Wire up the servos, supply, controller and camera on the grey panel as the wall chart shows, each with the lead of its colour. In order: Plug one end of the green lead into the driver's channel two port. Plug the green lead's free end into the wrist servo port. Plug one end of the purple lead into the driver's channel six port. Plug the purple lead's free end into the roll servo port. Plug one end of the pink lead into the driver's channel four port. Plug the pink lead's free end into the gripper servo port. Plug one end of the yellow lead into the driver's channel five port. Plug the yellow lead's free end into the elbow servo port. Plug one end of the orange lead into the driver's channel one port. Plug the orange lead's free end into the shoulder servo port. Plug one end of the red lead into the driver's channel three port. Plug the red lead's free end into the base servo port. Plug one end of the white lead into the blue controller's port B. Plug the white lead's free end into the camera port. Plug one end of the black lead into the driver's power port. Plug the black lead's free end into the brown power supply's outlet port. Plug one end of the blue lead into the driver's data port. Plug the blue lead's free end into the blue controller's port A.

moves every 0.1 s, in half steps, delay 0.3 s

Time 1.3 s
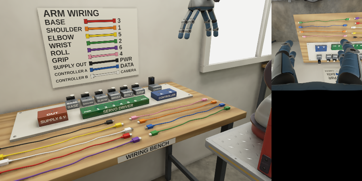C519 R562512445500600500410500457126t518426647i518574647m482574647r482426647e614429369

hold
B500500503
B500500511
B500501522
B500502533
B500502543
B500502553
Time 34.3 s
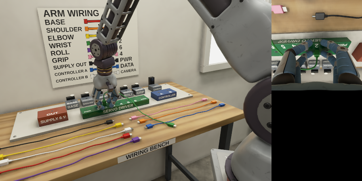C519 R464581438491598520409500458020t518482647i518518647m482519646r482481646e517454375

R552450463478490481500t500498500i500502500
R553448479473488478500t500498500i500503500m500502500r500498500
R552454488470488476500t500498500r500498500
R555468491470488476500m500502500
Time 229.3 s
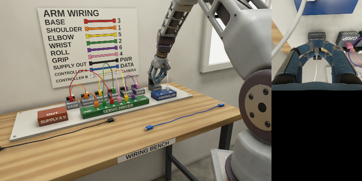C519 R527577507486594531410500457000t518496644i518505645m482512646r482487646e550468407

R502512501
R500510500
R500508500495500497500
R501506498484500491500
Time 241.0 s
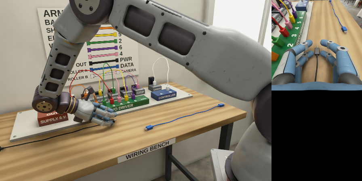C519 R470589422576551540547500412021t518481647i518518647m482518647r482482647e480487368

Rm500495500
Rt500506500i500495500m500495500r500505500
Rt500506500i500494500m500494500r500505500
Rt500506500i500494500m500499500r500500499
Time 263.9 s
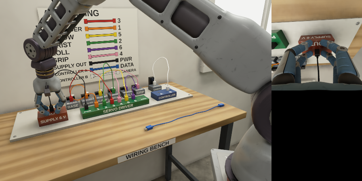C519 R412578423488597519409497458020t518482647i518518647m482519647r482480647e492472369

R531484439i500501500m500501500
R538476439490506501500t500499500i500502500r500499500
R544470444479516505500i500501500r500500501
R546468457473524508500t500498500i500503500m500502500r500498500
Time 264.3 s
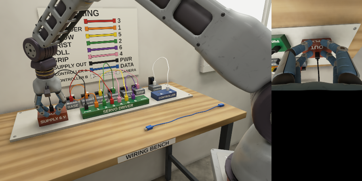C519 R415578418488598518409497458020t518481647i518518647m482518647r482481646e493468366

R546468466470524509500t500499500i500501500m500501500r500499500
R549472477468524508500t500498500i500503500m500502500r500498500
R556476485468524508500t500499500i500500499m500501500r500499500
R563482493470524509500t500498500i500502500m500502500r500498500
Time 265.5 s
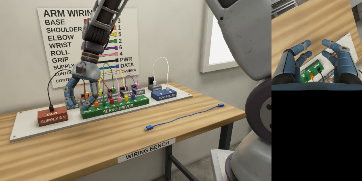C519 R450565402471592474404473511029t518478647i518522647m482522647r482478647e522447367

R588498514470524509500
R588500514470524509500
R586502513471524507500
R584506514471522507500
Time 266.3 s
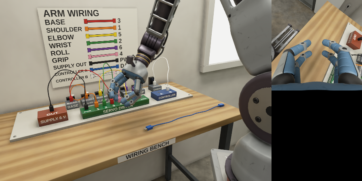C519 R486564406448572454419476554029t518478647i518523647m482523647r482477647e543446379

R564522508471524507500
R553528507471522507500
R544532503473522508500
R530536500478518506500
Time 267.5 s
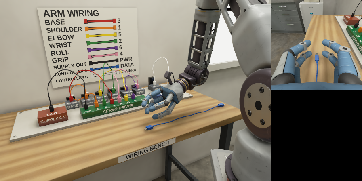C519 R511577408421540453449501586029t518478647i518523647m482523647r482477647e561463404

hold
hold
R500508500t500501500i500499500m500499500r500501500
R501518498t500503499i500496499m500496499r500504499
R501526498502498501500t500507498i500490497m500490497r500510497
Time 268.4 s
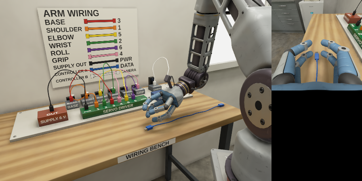C519 R511581408421540453449501586019t518482645i518517645m482517645r482483645e561465406

R501522498
R500518500
R500514500
hold
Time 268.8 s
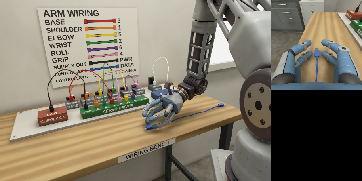C519 R511587408421539452448500585026t518479647i518521647m482521647r482479647e561471411

hold
Rt500502500i500498500m500498500r500502500
Rt500506500i500495500m500495500r500505500
hold
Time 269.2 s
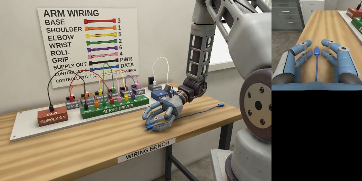C519 R511589408422539452448500585026t518479647i518521647m482521647r482479647e561473412

Rt500506500i500495500m500495500r500506500
Rt500506500i500495500m500495500r500506500
Rt500506500i500495500m500495500r500506500
Rt500506500i500494500m500499500r500501500
Rt500506500i500494500
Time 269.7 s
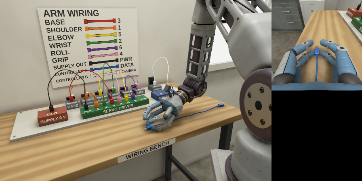C519 R511589408422539452448500585016t518485647i518516647m482516647r482484647e561473412

Rt500506500i500494500r500500499
Ri500494500
Rt500503498i500495497m500492497r500508497
Rt500512493i500482490m500479491r500522491
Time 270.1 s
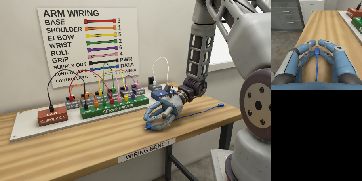C519 R511589408422539452448500585002t518492647i518510647m482515647r482485648e561473412

Rt500522485i500469478m500466480r500535480
Rt500528480i500461470m500458471r500542471
Rt500527481i500462471
Rt500526482m500459472
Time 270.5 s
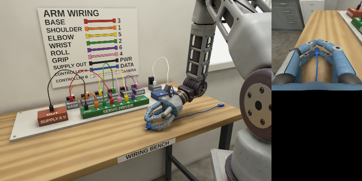C519 R511589408422539452448500585000t518495646i518507646m482514647r482487647e561473412

R500498500502500501500r500541472
R496486500505496498500
R491472500511492497500
R488462500516488495500
R488460505521486495500
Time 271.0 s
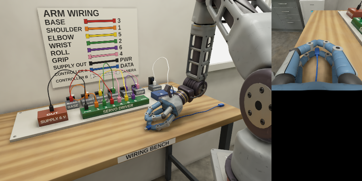C519 R511589408421539452448500585000t518497645i518506645m482513646r482488646e561473412

R489460512524482493500
R488462518528480490500
R489468524530478491500
R492474527530478491500
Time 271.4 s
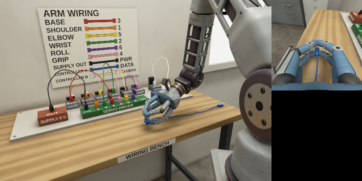C519 R509583408426547451441492581000t518497645i518506645m482513646r482488646e558464405

R493478530530478491500
R493480530533478491500
R494484531533478491500
R495486534530478491500
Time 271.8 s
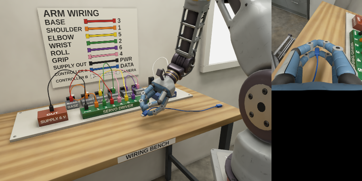C519 R507576413437561452429481568000t518497645i518506645m482513646r482488646e554456396

R497490535530478491500
R497490535531478490500
R499490531531478490500
R499492531533478491500
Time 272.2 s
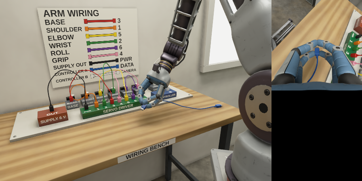C519 R506573420449575458418473550000t518497645i518506645m482513646r482488646e551451389

R499492531533478491500
R500492530531478490500
R502492529530478491500
R503494527530478491500
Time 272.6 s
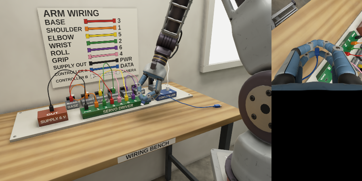C519 R506571427461587469409470530000t518497645i518506645m482513646r482488646e549448384

R504496525533478491500
R505496523533478491500
R508496518531478490500
R509498516531478490500
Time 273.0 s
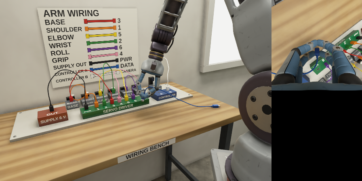C519 R507570434471594483404472508000t518497645i518506645m482513646r482488646e547445379

R511500513533478491500
R511502513532478492500
R512502520530478491500
R508506532531478490500
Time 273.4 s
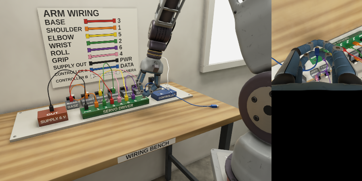C519 R509570438479598501403479487000t518497645i518506645m482513646r482488646e547442374

R497510551528480490500
R487516566524484493500
R483524568516490495500
R483524557511494497500
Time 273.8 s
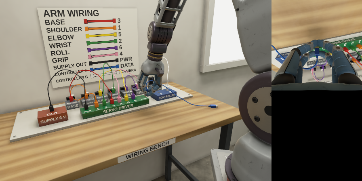C519 R511570444483597519406490467000t518497645i518506645m482513646r482488646e547441371

R487522541
R489516524503498499500
R496508511
R497502505
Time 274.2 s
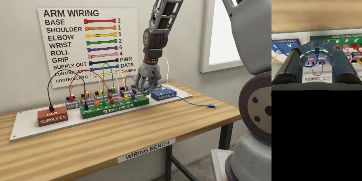C519 R508574457485594530409499459000t518497645i518506645m482513646r482488646e543446378

hold
hold
hold
hold
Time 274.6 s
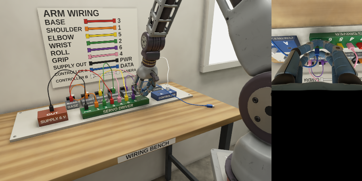C519 R507576460485594531409499458000t518497645i518506645m482513646r482488646e541448381

hold
R501504498
R501508498
R500510500
R500512500
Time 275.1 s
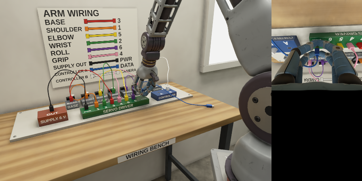C519 R506577460485594531409499458000t518497645i518506645m482513646r482488646e541448381

R500512500
R500512500
R498508499496500498500
R498508499489500494500
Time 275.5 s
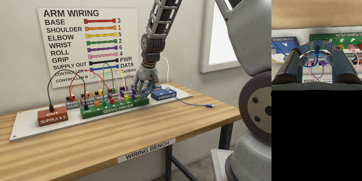C519 R507578460485594531409499458000t518497645i518506645m482513646r482488646e541448382

R500508500484500491500
R501510498482500490500m500459473
R502512496486500492500
R502516496491500495500
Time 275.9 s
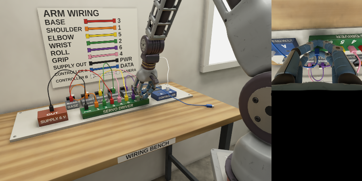C519 R506580460486595528409500458000t518497645i518506645m482513646r482488646e540450384

R501518498
R501518498
R502522496
R502524496
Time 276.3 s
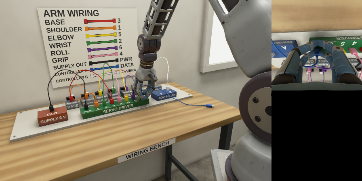C519 R507581460491597520409500458000t518497645i518506645m482513646r482488646e539452386

R502526496r500540473
R500500500500500500500
R501500498496500498500
R501502498496500498500
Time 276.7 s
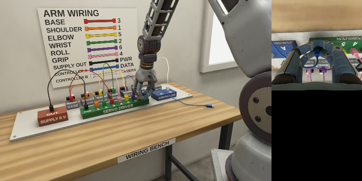C519 R506582460490597521409500458000t518497645i518506645m482513645r482488645e539452386

hold
hold
hold
R500500500500500500500
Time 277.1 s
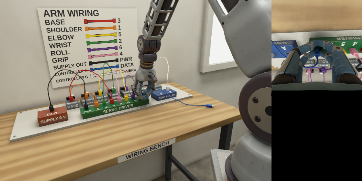C519 R507581460491597521409500458000t518497645i518506645m482513646r482488646e539452386

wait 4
Rt500522486i500467477m500463477r500536477
Rt500507494i500485490m500479490r500520490
Rt500490500i500506499m500499499r500500499
Rt500485502i500513502m500505501r500494501
Ri500513503m500506501r500493501
Rr500494501
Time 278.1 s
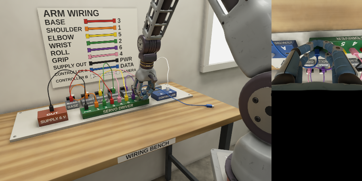C519 R507581460491597521409500458000t518496645i518506645m482513646r482488646e539452386

Rt500498500m500502500r500497500
Ri500501500m500502500
R505498491498500499500r500501500
R512496474496500498500
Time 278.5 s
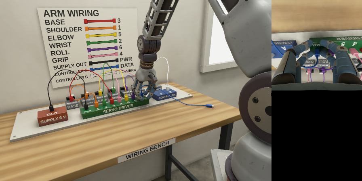C519 R507581460491597521409500458020t518482647i518517647m482518647r482482647e539452386

R521490457
R529486443t500499500i500501500
R538472443494494494500t500498500i500502500r500498500
R547458453485488485500t500499500i500501500r500499500
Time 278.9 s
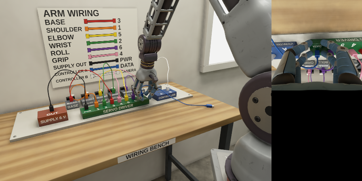C519 R508581458491598519409500458021t518482646i518518647m482519647r482481647e539451385

R550452471479484480500t500498500i500503500m500502500r500497500
R550454484477484476500t500499500i500501500m500501500r500499500
R550462496475484475500t500498500i500502500m500502500r500498500
R554470502476482473500t500499500i500501500m500501500r500499500
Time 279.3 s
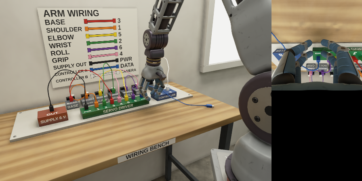C519 R515575446495599515411502454023t518480646i518520647m482520647r482480647e544444377

R557478508476482473500t500498500i500502500m500502500r500498500
R559482509476482473500
R560490510475482475500
R561492513477482476500
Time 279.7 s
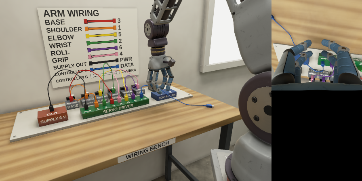C519 R527567444511599499418508443027t518479646i518521647m482521647r482479647e546444377

R562496516478482474500
R562498516478484474500
R563500514478484474500
R563502514477482476500
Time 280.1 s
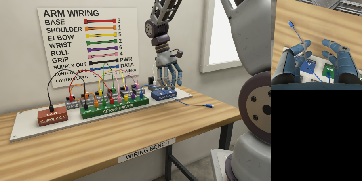C519 R540564446529594485428511431029t518477646i518523647m482523647r482477647e546448383

R563506514477482476500
R563510514478482474500
R560514512478482474500
R558520511476482473500
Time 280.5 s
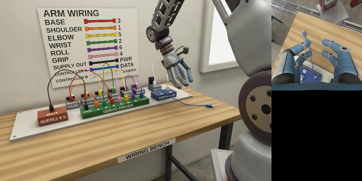C519 R553564448547584475439511421030t518477646i518523647m482523647r482477647e545454391

R557528508478482474500
R552534506480484478500
R545538502483486481500
R535540499486488483500
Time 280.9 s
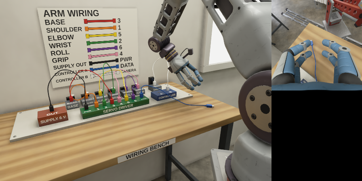C519 R567566451565569469451506413030t518477646i518523647m482523647r482477647e545461400

R524534497489490487500
R515528497491494491500
R508518498496496495500
hold
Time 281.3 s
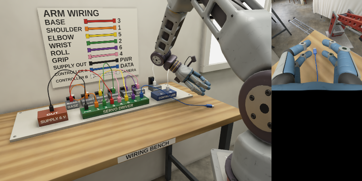C519 R577573451577555468461501408030t518477646i518523647m482523647r482477647e544470407

hold
hold
hold
R506506501500498500500t500502500i500498500m500498500r500502500
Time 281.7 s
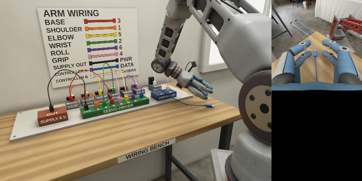C519 R579577451580551468464498407030t518477646i518523647m482523647r482477647e544474410

R512514502502494501500t500504499i500493498m500494498r500506498
R515522501503494499500t500501500i500498500m500498500r500501500
R514526503503494499500
R510532503502494501500t500499501m500502501r500498501
R504534500
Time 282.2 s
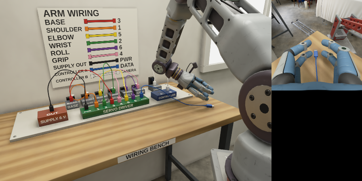C519 R581579451581551471467499406024t518480646i518519646m482520646r482480646e544474410

R500530500i500501500
R500524500
R500518500
R500514500
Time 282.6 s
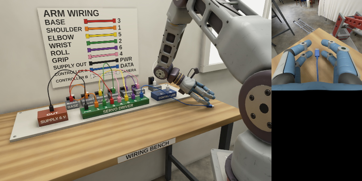C519 R582586451582552474469500405025t518479647i518520647m482521647r482479647e544476412

hold
hold
Rt500503500i500498500m500498500r500502500
Rt500506500i500495500m500495500r500505500
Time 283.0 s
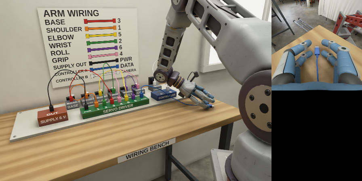C519 R582589451582552474469500405026t518479647i518521647m482521647r482479647e544479414

Ri500495500
Rt500506500i500495500m500495500r500505500
Rt500506500i500495500m500495500r500505500
Rt500506500i500495500m500495500r500505500
Rt500506500i500494500m500499500r500503500
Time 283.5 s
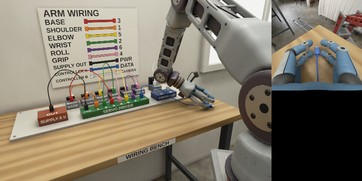C519 R582589451582552474469500405018t518484647i518517647m482517647r482482647e544479414

Rt500506500i500494500r500501500
Rt500505500i500494500r500500499
Ri500494499
Rt500504498i500494497m500492497r500508497
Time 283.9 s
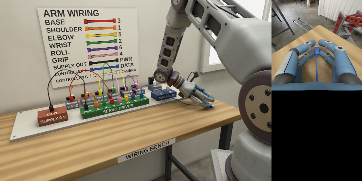C519 R582589451582552474469500405005t518491647i518512647m482515647r482485647e544479414

Rt500513492i500481489m500478490r500522490
Rt500523485i500469479m500465480r500536480
Rt500528480i500461470m500458471r500542471
Rt500527481i500462471
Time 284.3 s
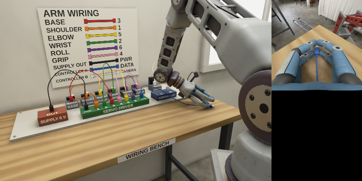C519 R582589451582552474469500405000t518494647i518507647m482515647r482485647e544479414

R500498500r500541472
R496486500503504504500t500526482m500459472
R491470500507506508500
R488456498513508514500
